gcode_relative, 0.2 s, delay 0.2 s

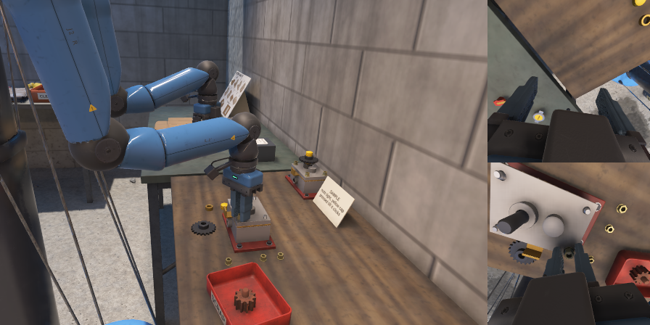R 433 -52 90, 0 0 -100, 53 -85 0, 21. L 395 347 171, 0 0 -100, -70 -71 0, 94. Base. Camera 257 -781 517, 22 91 -36, 97 -22 4

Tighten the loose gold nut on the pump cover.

T1 G91 G1 X0.0 Y0.0 Z0.0 A0.0 B0.0 C24.7 S21.1
